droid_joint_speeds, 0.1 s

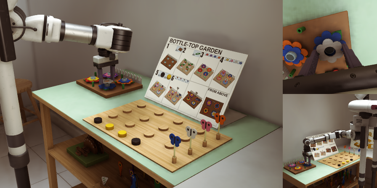R joints 38 78 -98 94 -103 83 -21, 763 90 63, 1 -1 -100, -98 21 -1, 55. Torso joints 682. Base. Camera -360 -993 601, 73 57 -37, 61 -79 0

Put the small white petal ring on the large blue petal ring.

[0.00, -0.03, -0.05, -0.03, -0.03, -0.05, -0.09, 0.58, 0.000, 0.000, 0.000, 0.00]
